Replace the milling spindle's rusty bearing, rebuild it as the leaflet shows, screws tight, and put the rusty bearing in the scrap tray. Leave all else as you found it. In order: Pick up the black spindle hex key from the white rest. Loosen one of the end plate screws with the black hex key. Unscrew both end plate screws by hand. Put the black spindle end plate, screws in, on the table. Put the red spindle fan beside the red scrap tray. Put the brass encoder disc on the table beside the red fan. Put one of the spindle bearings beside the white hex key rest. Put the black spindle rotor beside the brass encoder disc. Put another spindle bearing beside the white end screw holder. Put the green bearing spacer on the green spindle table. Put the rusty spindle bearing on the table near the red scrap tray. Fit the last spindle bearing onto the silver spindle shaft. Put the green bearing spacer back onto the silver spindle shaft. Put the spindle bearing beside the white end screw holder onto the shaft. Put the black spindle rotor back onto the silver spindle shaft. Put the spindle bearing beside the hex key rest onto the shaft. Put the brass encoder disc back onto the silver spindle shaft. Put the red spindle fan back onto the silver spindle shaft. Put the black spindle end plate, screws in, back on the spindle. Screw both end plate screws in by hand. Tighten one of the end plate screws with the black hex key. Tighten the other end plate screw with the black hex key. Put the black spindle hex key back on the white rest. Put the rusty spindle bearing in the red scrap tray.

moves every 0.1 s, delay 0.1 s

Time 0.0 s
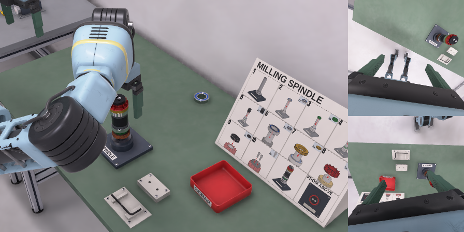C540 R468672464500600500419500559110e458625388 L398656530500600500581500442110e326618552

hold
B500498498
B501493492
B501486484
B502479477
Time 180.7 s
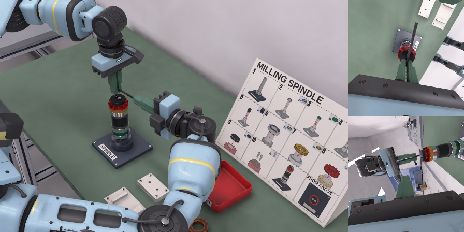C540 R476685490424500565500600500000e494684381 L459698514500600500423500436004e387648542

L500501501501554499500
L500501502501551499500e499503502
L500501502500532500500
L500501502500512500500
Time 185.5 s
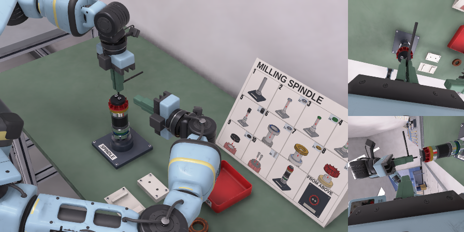C540 R476686490424500565500600500000e494684381 L461694512500600500568500427004e388641538

hold
hold
hold
hold
hold
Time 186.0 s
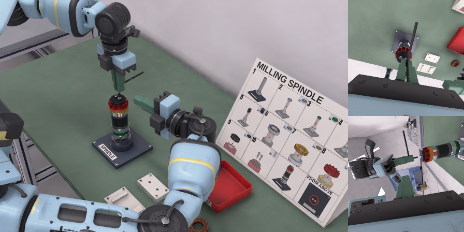C540 R476686490424500565500600500000e494684381 L462694512500600500569500427004e389641537

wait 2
L499504499
L499507499
L499507500
L500505500
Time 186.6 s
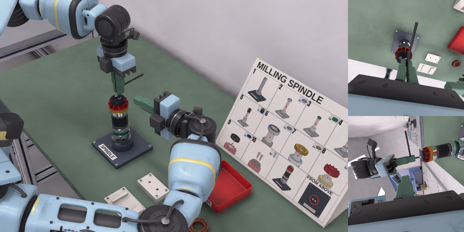C540 R476686490424500565500600500000e494684381 L461696512500600500569500427004e389641538

L500505500
L500504500500502500500
L500504500500508500500
L500504500500514500500e500500500
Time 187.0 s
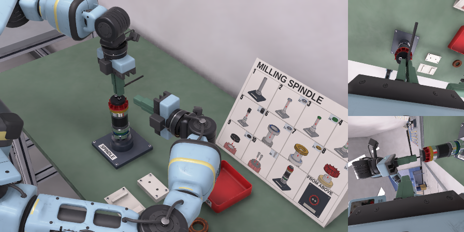C540 R476685490424500565500600500000e494684381 L461697512500600500567500425004e389642538

L500504500500516500500
L500504500500519500500
L500503500500532500500
L500501500501547500500e502506501
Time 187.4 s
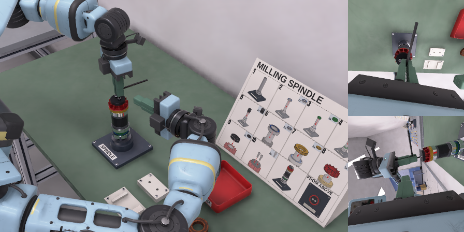C540 R476686490424500565500600500000e494684381 L461698512500600500543500410004e389643538

L500502500501553500500
L500501501501550500500
hold
L500501501500502500500e501498499
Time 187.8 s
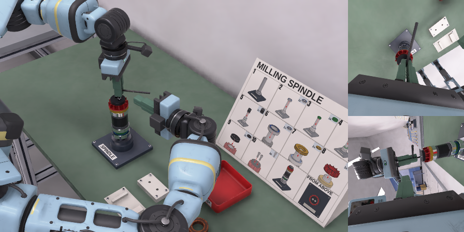C540 R476686490424500565500600500000e494684381 L461698512500600500474500403004e389646539

L500501501500494500500e500496499
hold
hold
hold
L500501501500522500500
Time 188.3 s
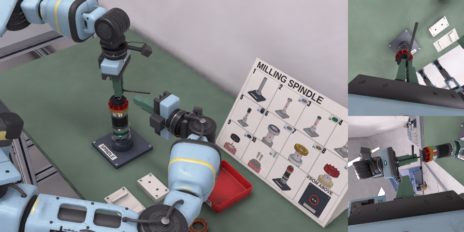C540 R476685490424500565500600500000e494684381 L461698512500600500478500402004e389645539

L500501501501545500500
L500501501501553500500e500504501
L500501501501554500500
L500501501501555500500
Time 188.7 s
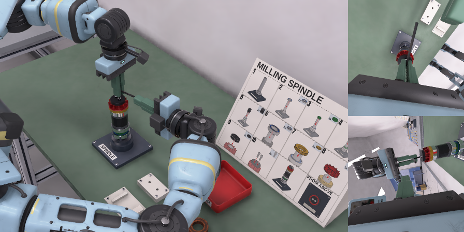C540 R476686490424500565500600500000e494684381 L461698512500600500432500426004e390647539

L500501501501554500500e501506501
L500501501501554500500
L500501501500551500500e499503501
L500501501500532500500
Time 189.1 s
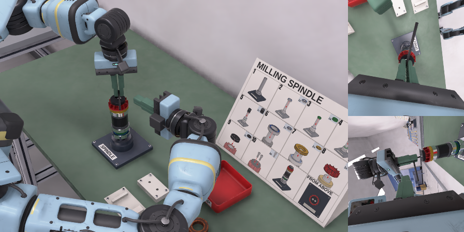C540 R476685490424500565500600500000e494684381 L461698512500600500400500498004e390650540

hold
hold
L500501501500501500500
hold
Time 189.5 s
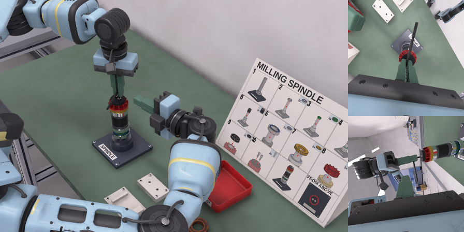C540 R476685490424500565500600500000e494684381 L461698512500600500403500526004e390650540

hold
L500501501500523500500
L500501501500542500500
L501501501500532499500
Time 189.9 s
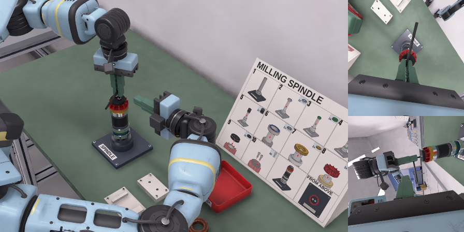C540 R476685490424500565500600500000e494684381 L461698512500600500408500539004e390650540

hold
hold
L501501501500501500500
hold
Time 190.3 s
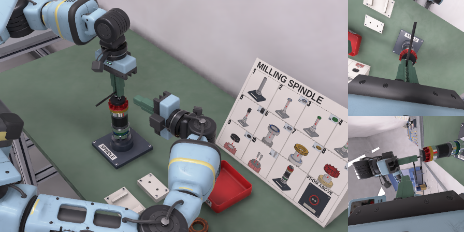C540 R476685490424500565500600500000e494684381 L461698512500600500422500562004e390652540

hold
L501501501500519499500e499498501
L501501502500535499500
L501501502500527499500
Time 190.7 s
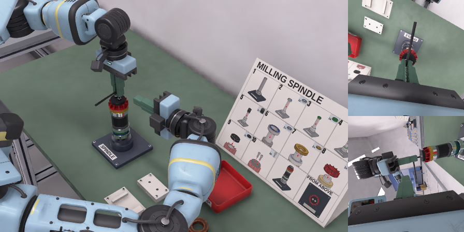C540 R476685490424500565500600500000e494684381 L461698512500600500429500570005e390651540

hold
hold
hold
L501501501500511500500
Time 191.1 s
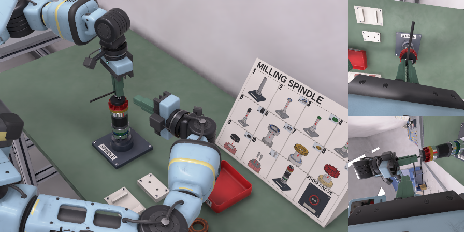C540 R476685490424500565500600500000e494684381 L461698512500600500446500584005e390652540

L501501502500519499500
L501501502500515499500
hold
hold
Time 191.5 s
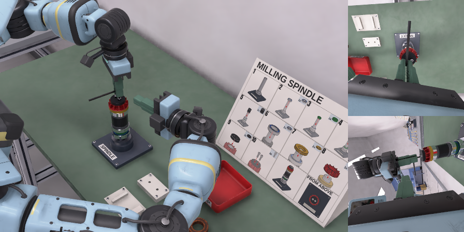C540 R476685490424500565500600500000e494684381 L461698512500600500461500592006e391652540

R510499516500500500540 L500500502500484499500
R519498532500500500540 L500499502500469499500e498494501
R522497538500500500540 L500493501499477500500
R523497536500500499540 L500487501499489500500
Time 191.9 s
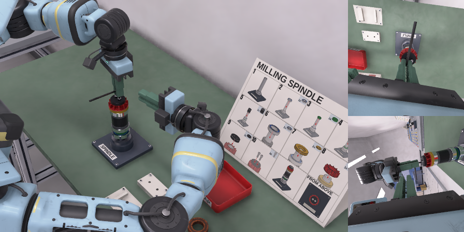C540 R480685496424500564500600500013e494684389 L461698512500600500441500581005e390651540

R523497535500501499527 L500489500500479500500
R521496534 L500496499500463500500
R513498522 L500500500500454500500e500495499
R504499508500500500500 L500500500500451500500
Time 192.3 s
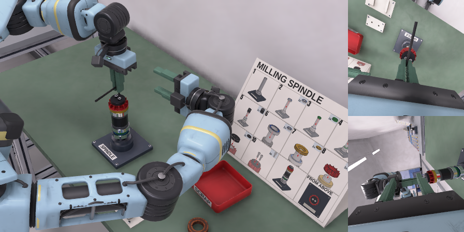C540 R489684512424500565500600500055e491681410 L461694512500600500416500554004e390649540

R501500500 L500499499500450500500
L500500499499450500500e499494499
L501500500499450500500
L500500501499450500500
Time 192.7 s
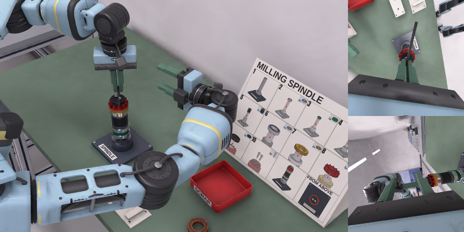C540 R490684514424500565500600500055e490681414 L461694512500600500401500483004e390647539

L500499500500450500500e498493499
L500500500500450500500
L500500499499450500500
L500501500499450500500e499495499
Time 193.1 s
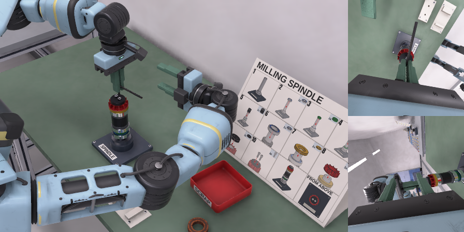C540 R490683514424500565500600500055e490680414 L461694512500600500440500420004e389644539

L500500501500450500500
L500499500500450500500e500492497
L500500499499450500500
L500499500499451500500
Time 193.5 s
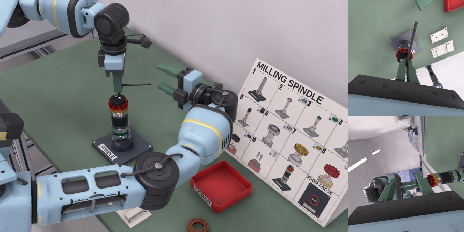C540 R490684514424500565500600500055e490681414 L461694512500600500511500401004e389642538

L503494505499461500500e499492497
L506487511500474500500
L508484514500480500500
L508486513500482500500
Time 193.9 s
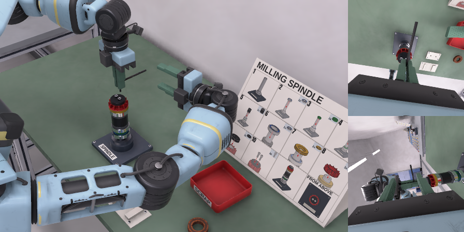C540 R490684514424500565500600500055e490681414 L462691514500600500564500423004e389639537

L505491509500489500500
hold
L500499500
hold
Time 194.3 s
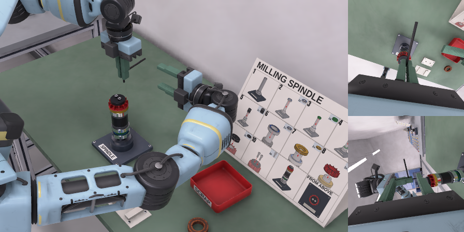C540 R490684514424500565500600500055e490681414 L465687518500600500576500435004e390638535

R499500501500500500473 L500500500500500500500
R488500509
R476501519
R470501524e496501509
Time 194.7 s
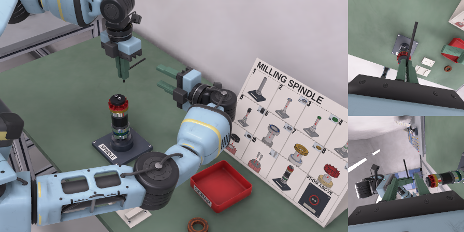C540 R489684515424500565500600500036e490681414 L465687518500600500576500435004e390638535

R470501524e496500510
R474500521e495502510
R478501517e496501510
R486500511
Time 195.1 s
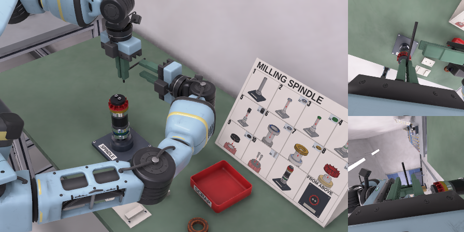C540 R476684525424500565500600500028e488682418 L464687518500600500576500435004e390638535

R494500505
hold
hold
R500500500500500500472
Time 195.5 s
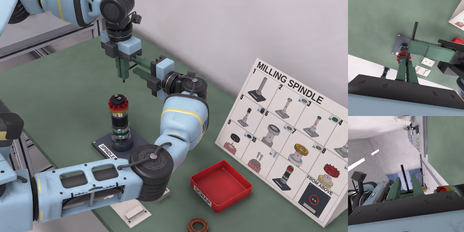C540 R472684528424500565500600500028e487681420 L464687518500600500576500435004e390638535

hold
hold
hold
hold
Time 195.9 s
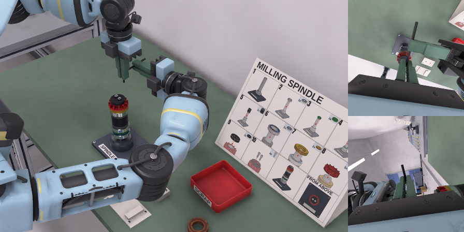C540 R472684528424500565500600500005e487681420 L464687518500600500576500435004e390638535

hold
L500500500500500500523
hold
hold
hold
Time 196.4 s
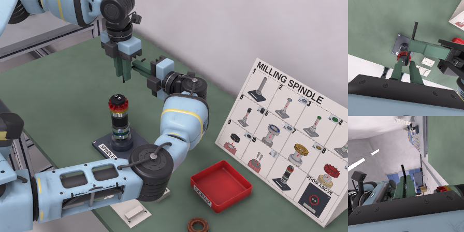C540 R472684528424500565500600500005e487681420 L464687518500600500576500435027e390638535

hold
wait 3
L492485510
R502500498 L483472521500500500539
R513501487500499499500 L476474530e475486516
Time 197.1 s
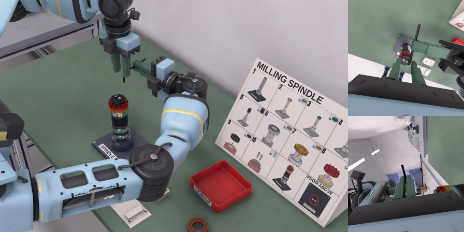C540 R472684528424500565500600500005e487681420 L462683521500600500576500435028e388637536

R524504474500498497500 L472486534e471490520
R519508471500496493500 L471493535
R505514474500492489500 L471495536
R494518477500490485500 L470496538
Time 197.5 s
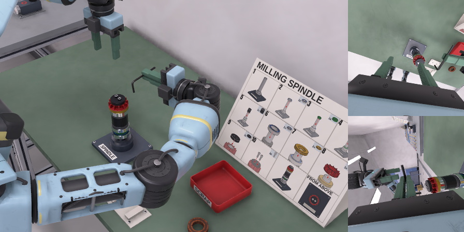C540 R479687518421506561508600500005e489681415 L450677535500600500576500435066e376633545

R491518478500490484500 L471497536
R492519477499490484500 L482498521
R493519477499489484500 L495499506
R494519477499489484500
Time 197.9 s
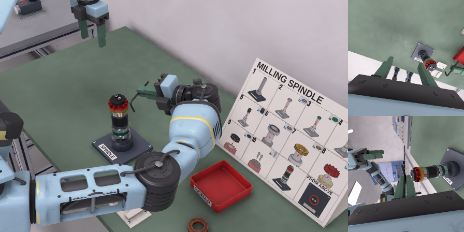C540 R476695508417526549531595503005e491678411 L440676547500600499576499435066e365634552

R493519477500490484500
R493519477500490484500
R493518477499490484500
R494519477499489484500 L500500500
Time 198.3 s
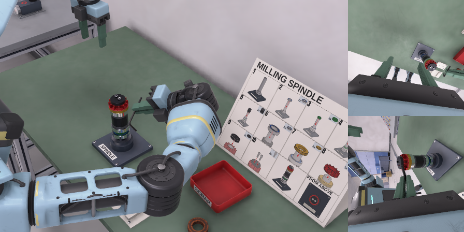C540 R473703498419546536552585509005e493675406 L441676547500600499576500435066e365634552

R494519478500489485500
R494519478500490485500
R495518478499490484500
R495518478499490484500e502488488
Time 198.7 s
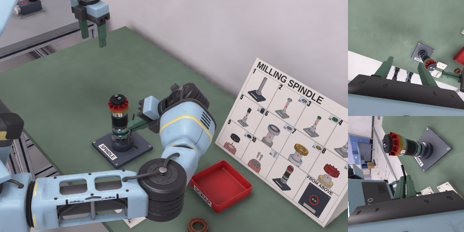C540 R470711488427564524568571519005e495672400 L441676547500600499576500435066e365634552

R495518478500490484500
R495518477500490484500
R496518477499490484500
R496518478499490485500
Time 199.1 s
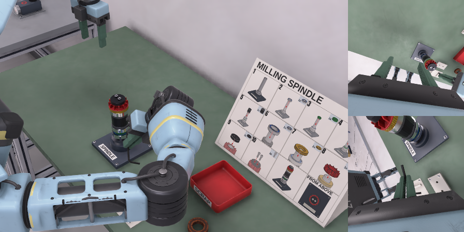C540 R468719479442581514580552530005e496668395 L441676547500600499576500435066e365634552

R496518479499490485500
R496517479499490484500
R496516479500490484500
R496517478500489484500
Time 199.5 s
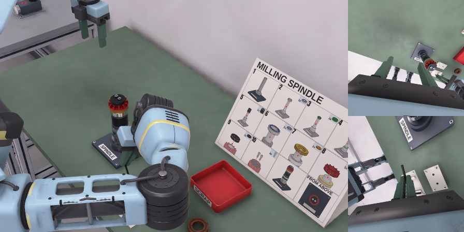C540 R467727469462592505585533542005e496666390 L441676547500600499576500435066e365634552

R496517478499490484500
R497516479499490485500
R497516480500490485500e500493496
R497518481500491485500e500497498
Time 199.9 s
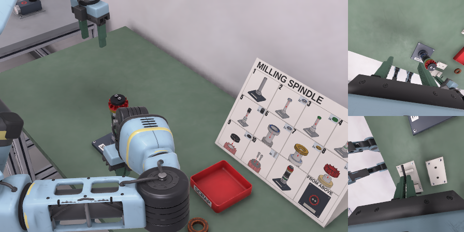C540 R465734460484599501582513555005e496664387 L441676547500600499576500435066e365634552

R497520483499492487500e500501502
R498525489499495492500
R499529496500498497500
R500525499500499499500
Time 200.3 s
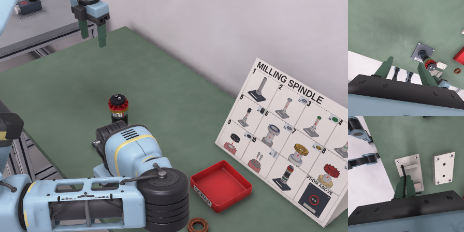C540 R464744454500600500577500563005e496664387 L441676547500600499576500435066e365634552

R500516500
R500508499
hold
R500505499
